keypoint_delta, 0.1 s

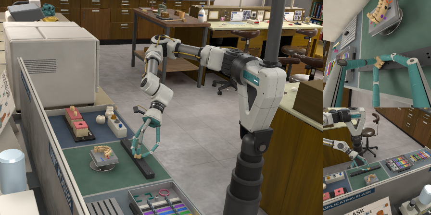R -31 745 1281, -28 60 -75, 21 80 56, 16, tips 0 -9 197, 17 5 199, -15 5 198. Base. Camera 784, 3 39 92, 100 -8 0

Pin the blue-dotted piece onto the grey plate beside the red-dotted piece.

R499496500504512509497488492t500501500i489497497m511498497 B500500500
